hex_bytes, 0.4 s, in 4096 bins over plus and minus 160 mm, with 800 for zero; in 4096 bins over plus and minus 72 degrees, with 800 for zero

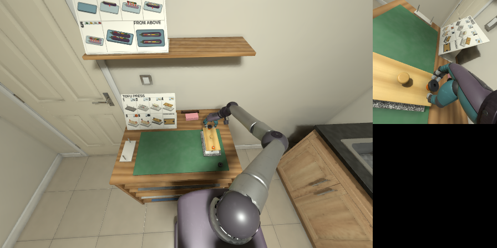R 181 814 643, 1 100 0, -98 1 21, 39, tips 16 20 124, 24 74 125, 6 74 125, -10 40 66, -22 39 59. Base. Camera 934, 0 77 63, 100 0 0

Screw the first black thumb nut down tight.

7F78087FB8067FA452997800800800800800800800800800800800800800800800800800800
